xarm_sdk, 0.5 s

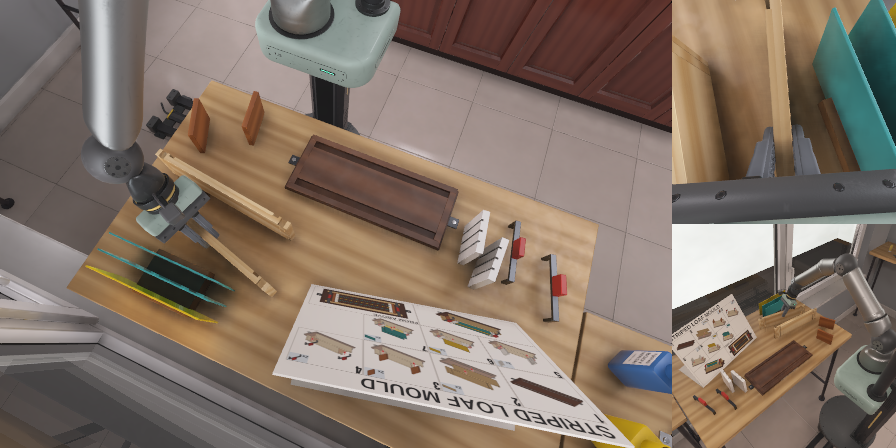R 640 77 65, 11 41 -90, 97 -26 0, 16. Base. Camera 721 383 701, -31 -12 -94, -40 92 1
arm.set_servo_cartesian([640.1, 77.4, 64.9, 179.9, -25.5, 74.8])
arm.set_gripper_position(122)
base.move(0.0, 0.0, 0.0)

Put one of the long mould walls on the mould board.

arm.set_servo_cartesian([627.7, 93.2, 146.1, 180.0, -25.4, 75.9])
arm.set_gripper_position(3)
